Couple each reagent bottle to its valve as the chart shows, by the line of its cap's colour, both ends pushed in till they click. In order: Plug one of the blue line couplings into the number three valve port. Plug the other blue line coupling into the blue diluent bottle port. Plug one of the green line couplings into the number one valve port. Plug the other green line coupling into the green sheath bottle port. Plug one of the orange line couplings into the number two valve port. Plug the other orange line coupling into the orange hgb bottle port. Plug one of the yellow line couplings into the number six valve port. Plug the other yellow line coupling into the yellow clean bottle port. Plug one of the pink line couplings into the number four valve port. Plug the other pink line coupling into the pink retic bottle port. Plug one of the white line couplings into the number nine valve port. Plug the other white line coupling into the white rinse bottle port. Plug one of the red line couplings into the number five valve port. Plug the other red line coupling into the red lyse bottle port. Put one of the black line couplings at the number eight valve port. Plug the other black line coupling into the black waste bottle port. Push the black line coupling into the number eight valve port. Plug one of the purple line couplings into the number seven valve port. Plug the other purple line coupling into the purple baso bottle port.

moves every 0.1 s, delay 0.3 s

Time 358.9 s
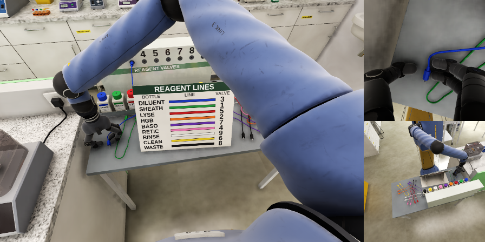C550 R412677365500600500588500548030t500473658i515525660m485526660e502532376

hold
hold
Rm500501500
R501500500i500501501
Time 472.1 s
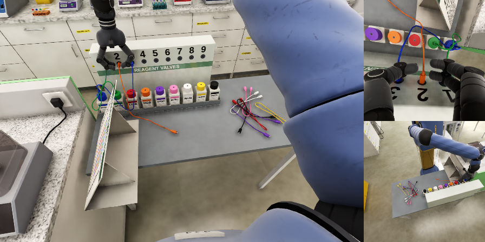C550 R428615428494600496403493478022t500476659i515521660m485521660e525505376

R518493491499478500500
R522500492499473501500
R523505492499469501500e513490497
R524506492499468501500e510489496
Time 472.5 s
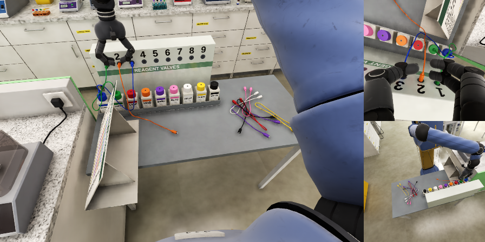C550 R433607423495600494410493457021t500477659i515521660m485521660e532495374

R524505491499468501500e509490497
R524505492499468501500e508490496
R522506492499469500500
R521507491500469500500
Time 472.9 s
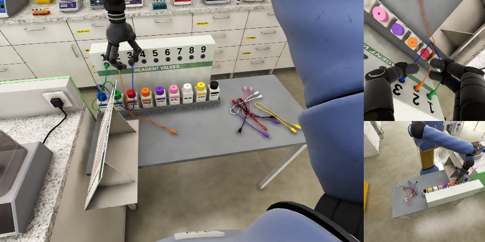C550 R443609420496600491436490424021t500477659i515521660m485521660e537491372

R520506490500468500500e508499501
R519507489501468500500e509503503
R518507489501468500500e511506504
R518507489501468500500e510502502
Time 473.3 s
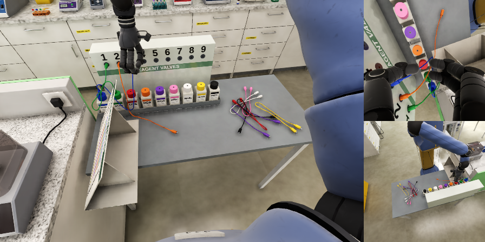C550 R453612417500599490480490402021t500477659i515521660m485521660e541485370

R516506489501469501500e513503503
R514505488502469501500e517505504
R514505488502469502500e517500500
R512503487502468504500e519496498
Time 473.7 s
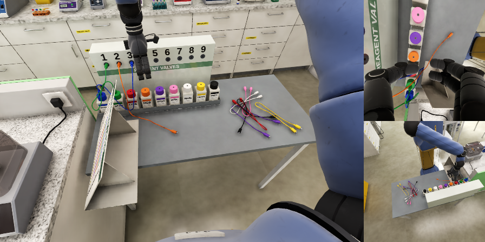C550 R462616412504600493535492407021t500477659i515521660m485521660e550485371

R510502487502468505500e527506503
R511502487501469505500e529508504
R511502487500469505500
R510501486499469504500
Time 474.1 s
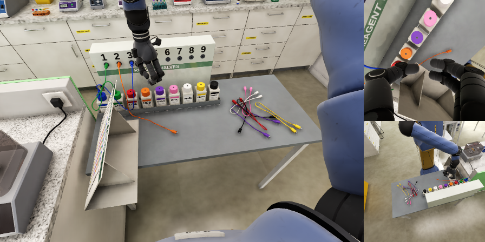C550 R468618407501600498576498435021t500477659i515521660m485521660e560485371

R510501485499469503500e520510503
R510500485499468502500e518510503
R512501485499468501500
R511501484499468501500
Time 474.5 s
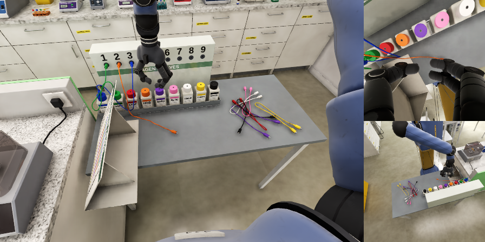C550 R472620401496600497598504478021t500477659i515521660m485521660e570486370

R511506483499468500500e510510504
R510514483499469500500e508516507
R511524483500469500500
R511531481501468499500e500517509
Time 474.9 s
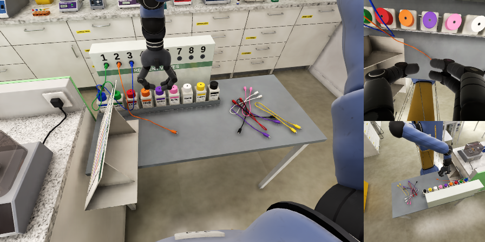C550 R477621395496600494597505522021t500477659i515521660m485521660e573485369

R510536480503468499500e502527513
R511539480503469500500
R511539481502470500500
R510538483502472501500
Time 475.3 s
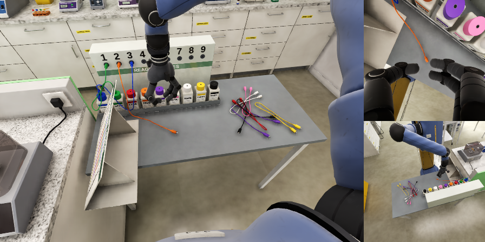C550 R482633387500600494576504565021t500477659i515521660m485521660e575491372

R508538485502478501500
R505536489502485501500
R502533494501492501500e503535512
R500528497e507537511
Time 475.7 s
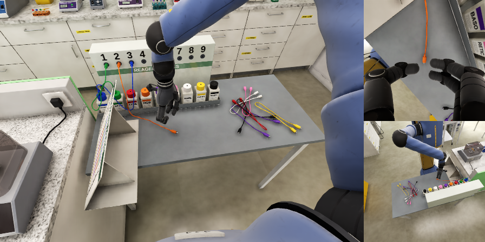C550 R487651380501600498540502592021t500477659i515521660m485521660e574500376

R500522499e504528508
R500514499
R500505498
R500501498
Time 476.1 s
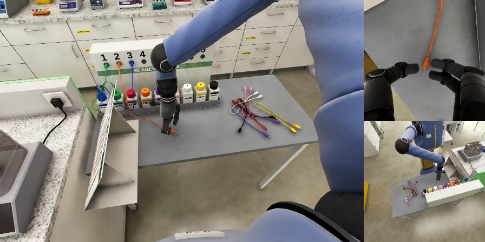C550 R488666378500600499529501596021t500477659i515521660m485521660e574513381

hold
hold
hold
R500501500t500496500i500505501m500504500
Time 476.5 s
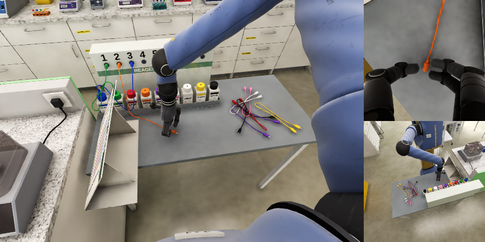C550 R488669378500600499530501595021t500477659i515521660m485521660e574517382

R500503501501501500500m500505500
R501507502501502500500
R502510503500503500500i500502500
R501511503e503516503
R499510501501501500500e503518503
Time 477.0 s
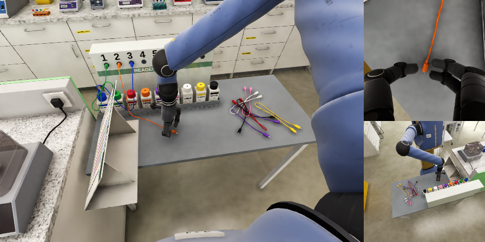C550 R488670378500600500530500595026t500475659i515524660m485523660e574518382

R499509498e505520503
R500507498e507519503
R499504499e505513502
Re502507501
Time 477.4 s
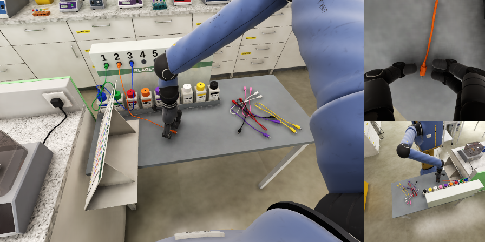C550 R489675380500600500533500594030t500473659i515525660m485526660e575525383

R499500499
Rt500499500
hold
hold
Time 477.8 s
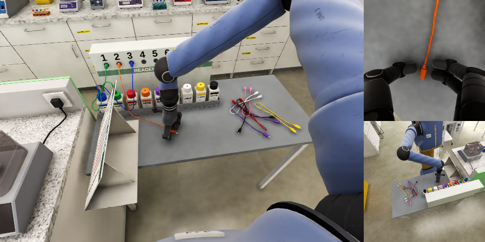C550 R489678380500600500533500594029t500474659i515525660m485525660e576528384

R501500500t500505500i500495500m500495500
R502499501
Rm500495500
Rt500503500i500495500m500495500
Rt500502500i500495500m500495500
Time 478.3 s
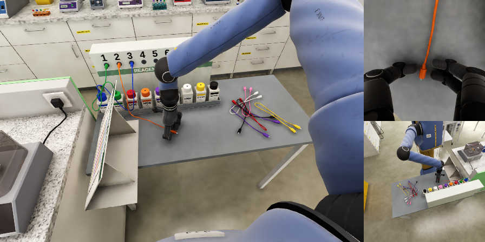C550 R489678380500600500533500594023t500476658i515522660m485522660e577529384

Rt500503500m500495500
Rt500503500i500495500m500495500
Rt500504500i500495500m500495500
Rt500504500m500495500
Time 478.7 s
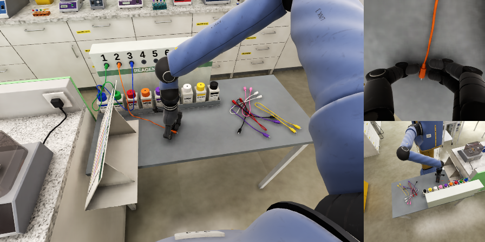C550 R489678380500600500533500594016t500479658i515517660m485517660e577529384

Rt500499500i500495500m500500501
Ri500495500m500501500
Ri500495500
Ri500495500
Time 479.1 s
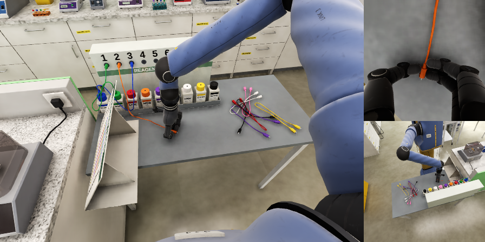C550 R489678380500600500533500594009t500482659i515513660m485513660e577529384

Ri500495500
Ri500494500
Rt500504499i500498499m500498499
Rt500509496i500495496m500494497
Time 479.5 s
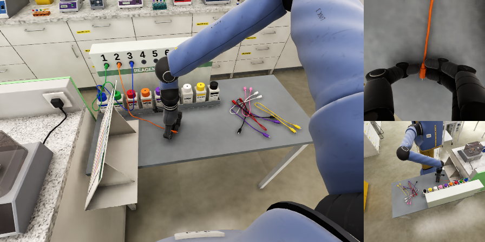C550 R489678380500600500533500594009t500480659i515509661m485514660e577529384

Rt500513494i500492494m500490495
R499498499t500514493i500491494m500489495
R499495499
R499492499i500490494
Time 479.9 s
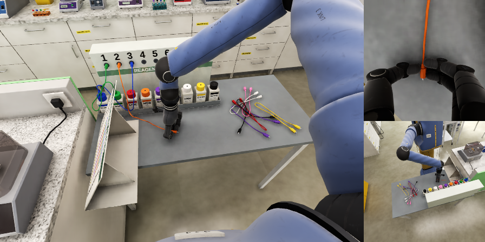C550 R489678380500600500533500594007t500481658i515507660m485514660e577529384

R500489499
R500488499
R499488499
R499491499
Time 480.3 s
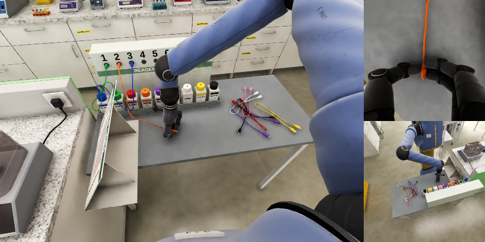C550 R489676380500600500533500594005t500483658i515508660m485513660e577528383

R499495499
R499497498
hold
hold
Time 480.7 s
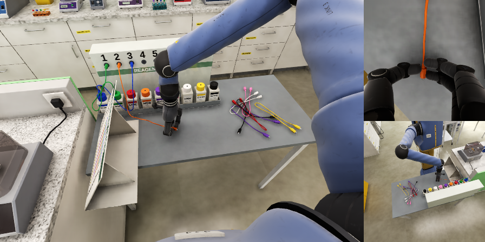C550 R489672380500600500533500594005t500483658i515508660m485513660e578525383

hold
R500496499
R499492500
R498486501501501501500
R498481504502503503500e511490495
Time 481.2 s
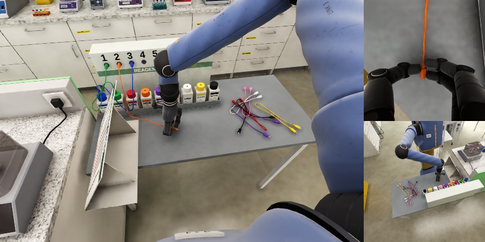C550 R489671380500600500533500594005t500483658i515508660m485513660e579524383

R496478510505507507500
R492476516509511511500
R488476523513514515500
R485477526516516517500
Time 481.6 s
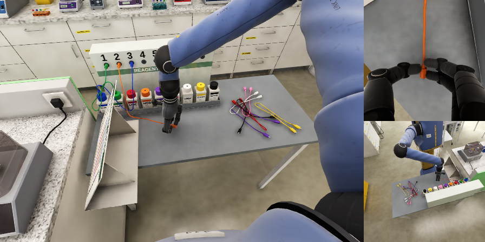C550 R489666381498600502535499593005t500483658i515508660m485513660e581521381

R481476525518516519500
R476474521519514521500e525514495
R472473515520511522500e521519497
R469471511520509523500e519528499
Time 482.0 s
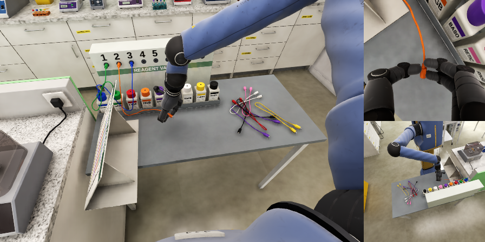C550 R484656392480596522555492583005t500483658i515508660m485513660e594520378

R468471508519510523500e515535501
R469471508520512523500e506539504
R474475511520515520500
R479478513519518516500
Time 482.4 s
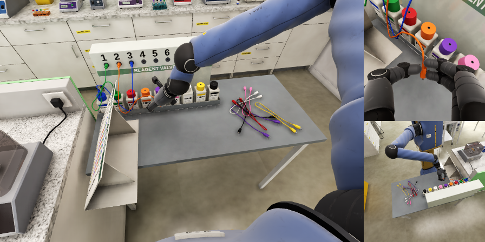C550 R472644401460575552572490569005t500483658i515508660m485513660e602526377

R485483511516517511500
R489488508513515508500
R490489507512514507500
R489490507512513506500e464520508
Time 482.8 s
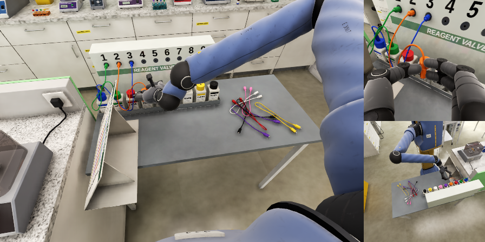C550 R461632408458545579587496549005t500483658i515508660m485513660e596541381

R488492511515514505500e450501512
R488497514517513504500e443490513
R491505514515509503500e448485509
R495509511512505502500e457483506
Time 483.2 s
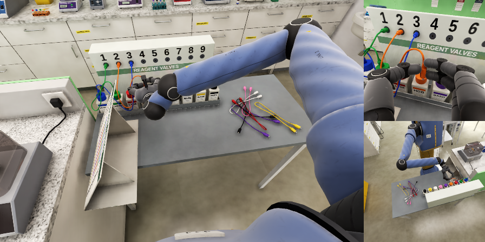C550 R458627413473527592596498529005t500483658i515508660m485513660e589564383

R498507507508502501500
R499505503504501500500
hold
hold
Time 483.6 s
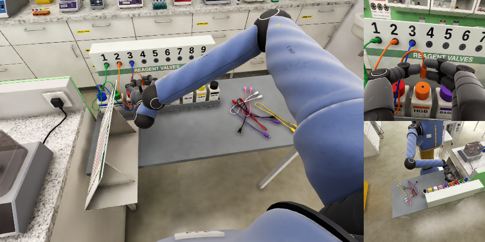C550 R456628420485505599599498515005t500483658i515508660m485513660e569558387

hold
R499501498501500500500
R499504497
R500507496501500501500
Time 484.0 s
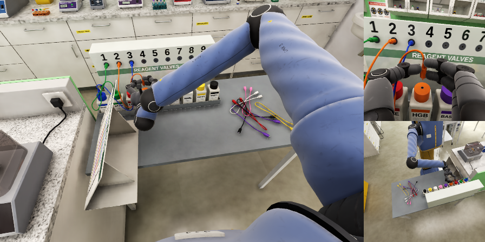C550 R456629421486502599599498514005t500483658i515508660m485513660e565557387

R501508495502500501500
R500507496502500501500
R499505497
R499503498
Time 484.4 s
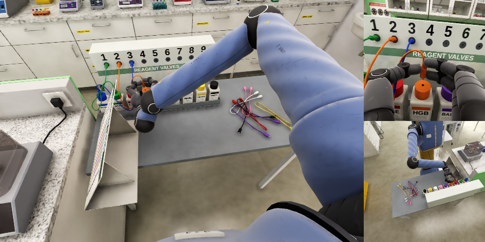C550 R456632421486500599599499514005t500483658i515508660m485513660e562557387

R500502499
R499502500
R499501501
R499500501
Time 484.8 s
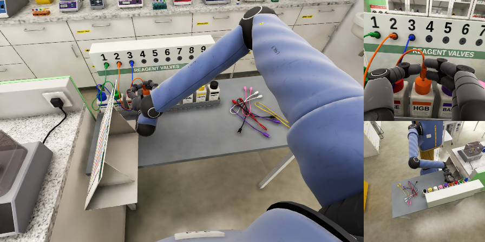C550 R456635420486498599599499514005t500483658i515508660m485513660e560558388

R499500501
R499500501
R499499501
R499500500
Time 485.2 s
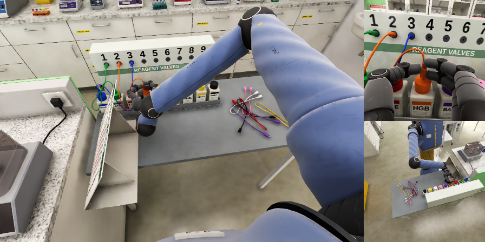C550 R456636421486498599599499514005t500483658i515508660m485513660e559558388

R499500499
R499501498
R500502497
R500503497
